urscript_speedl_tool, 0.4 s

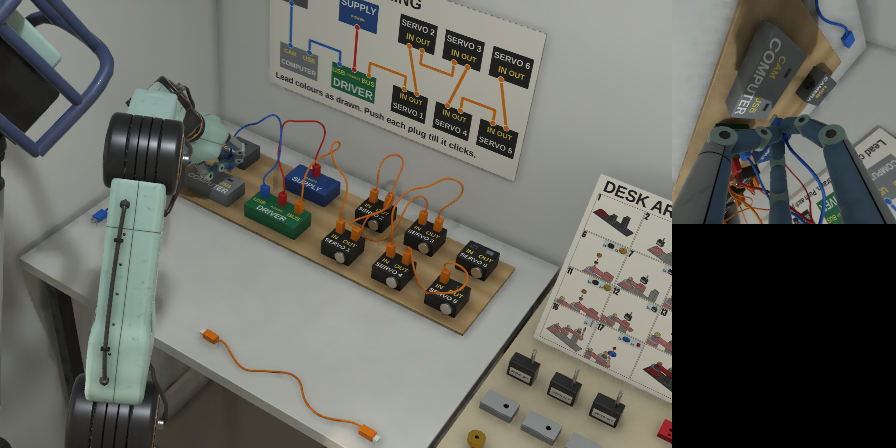R -152 1057 1457, 38 78 50, 39 -63 68, 8, tips 0 -11 139, 13 -3 144, -12 -3 143. Base. Camera 1152, 3 64 77, 100 -5 0

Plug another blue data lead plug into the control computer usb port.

speedl(in_tool([0.003, -0.010, 0.014, 0.00, 0.00, 0.00]), a=5)
rq_move(225)
set_thumb([0.000, 0.000, 0.000])
set_index([0.000, 0.000, 0.000])
set_middle([0.000, 0.000, 0.000])
set_base([0.000, 0.000, 0.000])
